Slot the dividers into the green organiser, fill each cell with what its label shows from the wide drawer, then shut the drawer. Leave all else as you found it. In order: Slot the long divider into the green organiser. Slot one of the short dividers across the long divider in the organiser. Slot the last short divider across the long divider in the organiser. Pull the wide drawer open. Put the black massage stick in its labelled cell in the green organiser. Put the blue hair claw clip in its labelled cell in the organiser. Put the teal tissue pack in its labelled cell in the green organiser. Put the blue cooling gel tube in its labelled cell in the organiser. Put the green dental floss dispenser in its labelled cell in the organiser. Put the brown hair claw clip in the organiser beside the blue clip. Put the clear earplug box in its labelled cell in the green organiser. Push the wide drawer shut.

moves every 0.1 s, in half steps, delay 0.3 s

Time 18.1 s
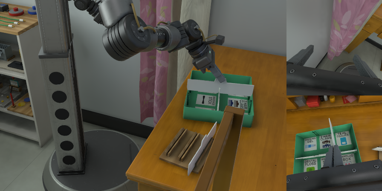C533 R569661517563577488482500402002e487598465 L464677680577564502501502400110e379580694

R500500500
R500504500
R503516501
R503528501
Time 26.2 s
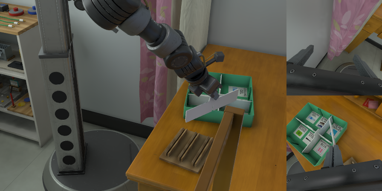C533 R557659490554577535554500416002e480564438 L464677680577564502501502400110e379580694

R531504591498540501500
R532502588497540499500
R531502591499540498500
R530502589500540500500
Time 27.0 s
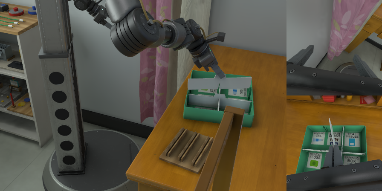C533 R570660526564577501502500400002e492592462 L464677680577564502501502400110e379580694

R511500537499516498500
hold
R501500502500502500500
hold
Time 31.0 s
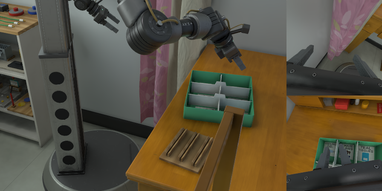C533 R589654532560578517515510402026e501597473 L464677680577564502501502400110e379580694

R458486466509482470500
R440498469510488466500
R427504474510494461500
R417510476509500459500
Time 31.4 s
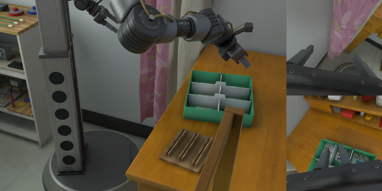C533 R587648525564569534535513407026e496590461 L464677680577564502501502400110e379580694

R411514478508502458500
R408514477508504458500
R407512478508504458500
R404510477508504458500
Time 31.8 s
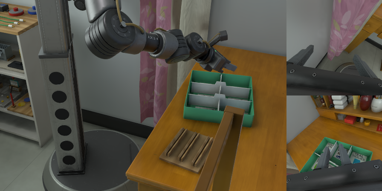C533 R573648519577549541542508410026e477590453 L464677680577564502501502400110e379580694

R401506474508502458500
R402498471511502459500
R398488466511500459500
R400472461512500461500
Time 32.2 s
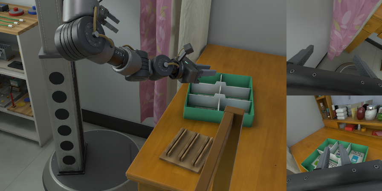C533 R555650515588523542542502409026e458594454 L464677680577564502501502400110e379580694

R403452453513500464500
R417430452515500472500
R432412450513500479500
R438412465515498479500
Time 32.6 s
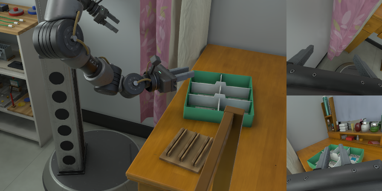C533 R536646508590496543543497410026e443596458 L464677680577564502501502400110e379580694

R431430490517498473500
R423460517521498467500
R423490538520500466500
R434512549518500469500
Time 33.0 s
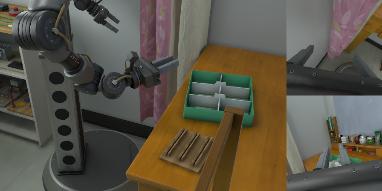C533 R522630500588478543544498410026e433588454 L464677680577564502501502400110e379580694

R450520547513500473500
R470516532508500484500
R486510514505500491500
hold
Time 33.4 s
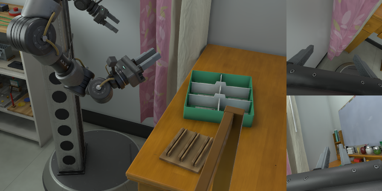C533 R508628506580456539544500410026e423597467 L464677680577564502501502400110e379580694

hold
hold
hold
R501504502 L500506500
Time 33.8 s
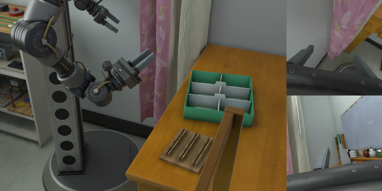C533 R505630509578450538544500410026e420603478 L464677680577564502501502400110e379580694

R501514502e497512499 L500514500e500514500
R500526500e497526497 L500526500e498528501
R500538500e498538494 L500536500e499538503
R499546498e500546500 L500546500e500546500
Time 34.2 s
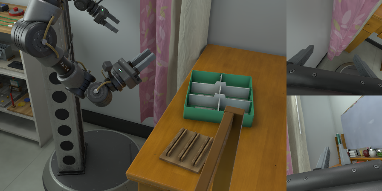C533 R505630509578450538544500410026e420603478 L464678680577564502501502400110e380580694

R500556500e501552508 L500556500e503554497
R500558500e500554511 L500558500e505556496
R501552502e500550504 L500552500e502550499
R502550499e501548502 L500550500e500548500
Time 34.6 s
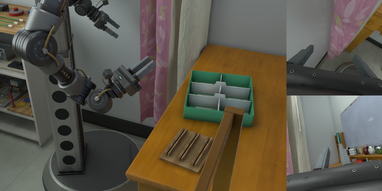C533 R505638509578450538544500410026e420610478 L464686680577564502501502400110e380587694

R502548499e500548500 L500548500e500548500
R500548500e500548500 L500548500e500548500
R500548500e500546500 L500548500e500548500
R500546500e501546497 L500546500e500546500
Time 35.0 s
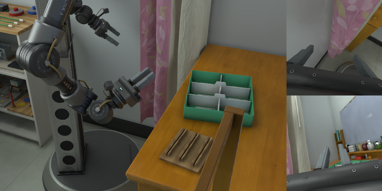C533 R505649509578450538544500410026e420620479 L464696680577564502501502400110e380597693

R500544500e501544497 L500544500e500544500
R500544500e500544496 L500544500e498544501
R500550500e500548500 L500548500e500548500
R500548500e500548500 L500548500e500548500
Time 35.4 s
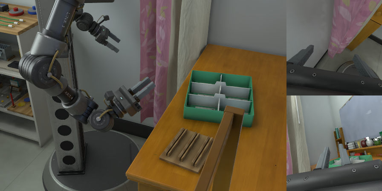C533 R505658509578450538544500410026e420630480 L464706680577564502501502400110e380607693

R500546500e500546500 L500546500e500546500
R500542500e498544496 L500544500e500544500
R500544500e498544496 L500544500e500544500
R500546500e499546498 L500546500e500546500
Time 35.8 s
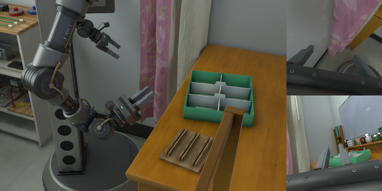C533 R505668509578450538544500410026e420639480 L464715680577564502501502400110e380616693

R500548500e500548500 L500548500e500548500
R500546500e501546497 L500546500e501546502
R500540500e499542492 L500540500e499542503
R500530500e499532487 L500530500e495534504
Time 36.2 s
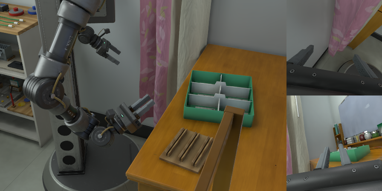C533 R505677509578450538544500410026e420648479 L464724680577564502501502400110e380625693

R500520500e498522490 L500518500e499520503
L500508500
hold
hold
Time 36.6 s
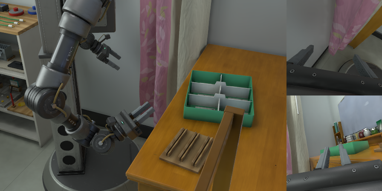C533 R505684509578450538544500410026e420656478 L464731680577564502501502400110e380633694

hold
hold
hold
R500508500e500506500 L500508500e499508498
R500518500e500516500 L500518500e499518498
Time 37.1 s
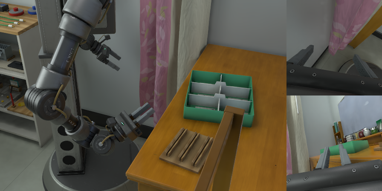C533 R505684509578450538544500410026e420657478 L464732680577564502501502400110e379634694

R500530500e501528497 L500528500e500530500
R500538500e501538497 L500538500e501538502
R500548500e501546502 L500548500e502548499
R500558500e500554511 L500558500e503554497
R500560500e501556513 L500560500e505556496
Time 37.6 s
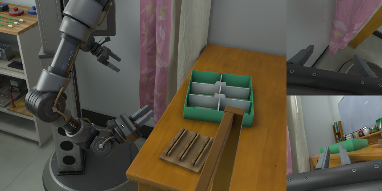C533 R505688509578450538544500410026e420660478 L464735680577564502501502400110e379638694

R500552500e500550506 L500554500e501550497
R500548500e500546500 L500548500e500546500
R500546500e501546497 L500546500e500546500
R500548500e500546500 L500546500e500546500
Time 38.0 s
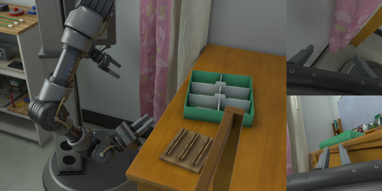C533 R505698509578450538544500410026e420671479 L464746680577564502501502400110e380648693

R500544500e501544497 L500544500e500544500
R500546500e500544500 L500544500e500544500
R500544500e500544496 L500544500e500544500
R500546500e499546498 L500546500e500546500
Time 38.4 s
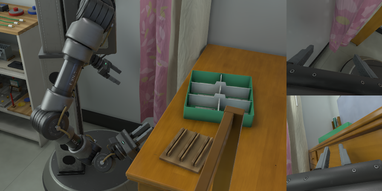C533 R505708509578450538544500410026e420680480 L464755680577564502501502400110e380657693

R500544500e499544498 L500546500e500546500
R500546500e500546500 L500546500e500546500
R500546500e499546498 L500546500e500546500
R500548500e499546498 L500546500e500548500
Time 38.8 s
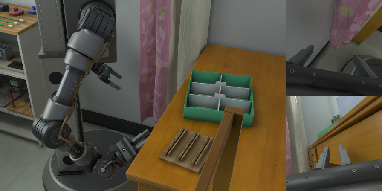C533 R505717509578450538544500410026e420689479 L464764680577564502501502400110e380666693

R499550498e500548500 L500550500e500550500
R500550500e500548500 L500550500e500548500
R500548500e502548499 L500548500e500548500
R500544500e500544496 L500544500e499546503
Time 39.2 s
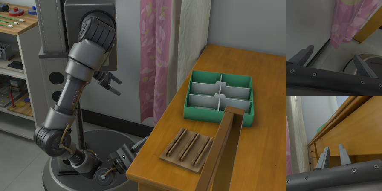C533 R505726509578450538544500410026e420698479 L464773680577564502501502400110e380675693

R500538500e500540489 L500538500e497540503
R500528500e499532487 L500528500e497532503
R500516500e499518492 L500516500e497518503
hold
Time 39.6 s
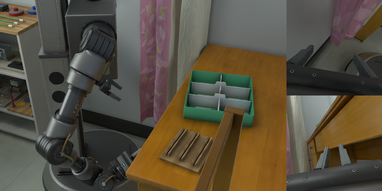C533 R505735509578450538544500410026e420708479 L464782680577564502501502400110e380685693

hold
hold
R520502490500500500474 L500502500
R543500478
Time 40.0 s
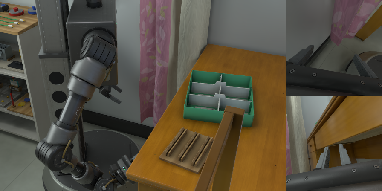C533 R505739509578450538544500410026e420712477 L464786680577564502501502400110e379689694

R572500464
R588498457
R596498454498502501500
R588496457
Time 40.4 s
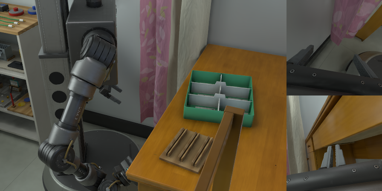C533 R510739507578450538544500410002e422713477 L464786680577564502501502400110e379689694

R563484470
R536472483
R514466492
R504468498
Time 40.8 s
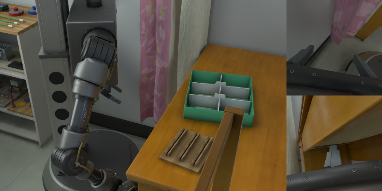C533 R528738498578450538544499410000e433715474 L464786680577564502501502400110e379689694

R500478500
R498490501
hold
hold
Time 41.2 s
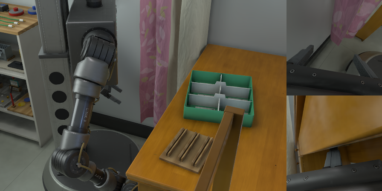C533 R531732497578450538543499410000e436712468 L464786680577564502501502400110e379689694

hold
R491500504
R482500508
R474500511
R472500511
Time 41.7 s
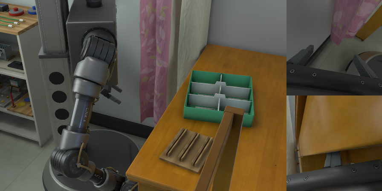C533 R530731497578450538543499410000e435711467 L464786680577564502501502400110e379689694

R460500519
R448498521
R437498526
R428498530
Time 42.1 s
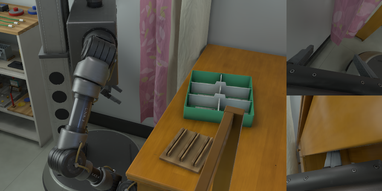C533 R526731499578451538543500410000e433710467 L464786680577564502501502400110e379689694

R417498534
R408498538
R402498540
R402498540
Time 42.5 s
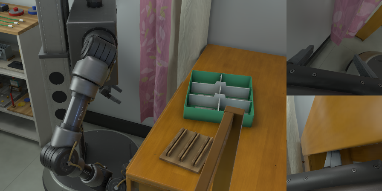C533 R516731503579451537543500410000e427708468 L464786680577564502501502400110e379689694

R402498540
R404498540
R402498540
R402498540
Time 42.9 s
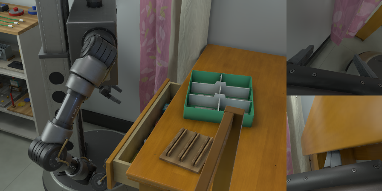C533 R499731510579451537543500410000e417705470 L464786680577564502501502400110e379689694

R400498541
R400498541
R402498540
R405498537
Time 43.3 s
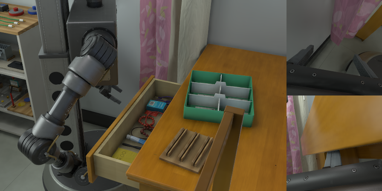C533 R481731517579451537543500410000e407702476 L464786680577564502501502400110e379689694

R416498532
R425498529
R436498524
R444498521
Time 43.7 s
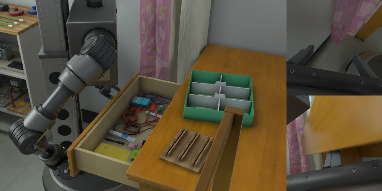C533 R464731524579451537543500410000e396699485 L464786680577564502501502400110e379689694

R453498517
R462498513
R475498508
hold
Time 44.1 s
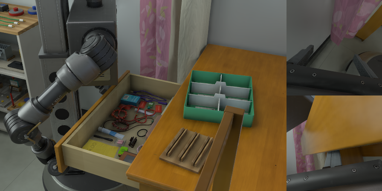C533 R454731529578451537543499410000e388696496 L464786680577564502501502400110e379689694

hold
hold
R499512498
R499528498
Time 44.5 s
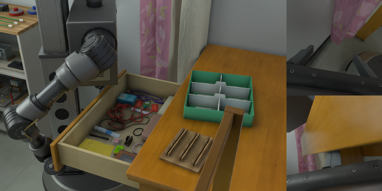C533 R451731530578451537543499410000e386695500 L464786680577564502501502400110e379689694

R479540507
R450540521
R422526532
R414510538e477480550
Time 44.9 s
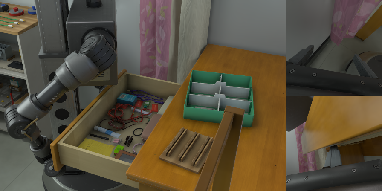C533 R450735530578450538543499410000e386696503 L464786680577564502501502400110e379689694

R425500533e481478523
R445498523e487484510
R472500511e494492507
R489500505500500500500e499498503
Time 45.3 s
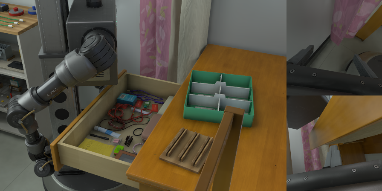C533 R436739536578450538543500410000e383696517 L464786680577564502501502400110e379689694

hold
hold
hold
R500498500 L500498500
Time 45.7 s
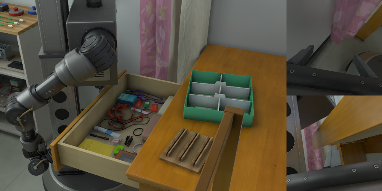C533 R430739538578450537543500410000e381694518 L464786680577564502501502400110e379689694

R500490500e499490498 L500490500e500490500
R500480500e500480500 L500480500e500480500
R502468499e500468500 L500468500e500468500
R502458499e500460500 L500460500e500460500
R500448500e497450497 L500448500e499450503
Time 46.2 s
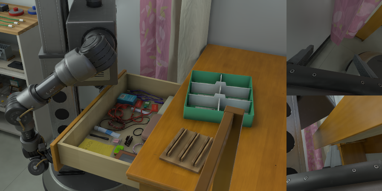C533 R431738538578450538543500410000e381693518 L464786680577564502501502400110e379689694

R500444500e494444496 L500442500e497446503
R500450500e497450497 L500448500e499450503
R500454500e500454500 L500454500e500454500
R500454500e501456502 L500456500e499456498
